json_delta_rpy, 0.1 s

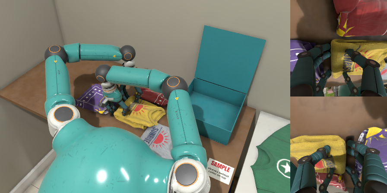R 382 206 25, 13 -13 -98, 5 99 -12, 42, tips 0 -30 146, 12 29 147, -12 29 146. L 488 200 25, -14 -13 -98, -4 -99 13, 42, tips 0 30 145, 12 -29 147, -12 -29 146. Base. Camera -302 -306 897, 65 35 -68, 48 -88 0

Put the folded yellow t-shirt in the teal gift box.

{"right": {"position": {"x": 0.3, "y": -0.5, "z": -1.2}}, "left": {"position": {"x": -0.2, "y": -0.1, "z": -1.8}}}
